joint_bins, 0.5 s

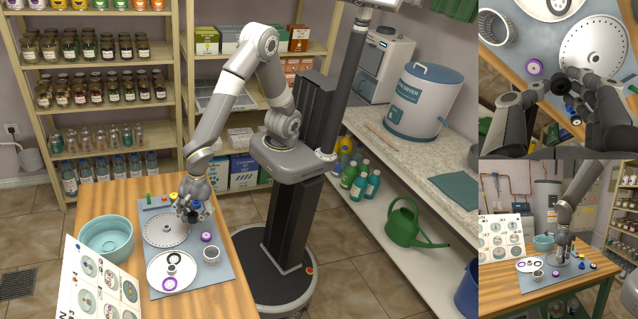R joints -11 23 4 123 -17 37 64, 497 107 92, 5 -3 -100, 61 -79 5, 35, tips 0 -26 175, 30 22 176, 0 33 179, -30 22 176. Torso joints 827. Base. Camera 846 909 987, -44 -68 -59, -86 50 7

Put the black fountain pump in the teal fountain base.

144 157 127 55 117 179 109 37 128 123 131 128 131 129 128 131 129 128 131 129 129 128 128 128
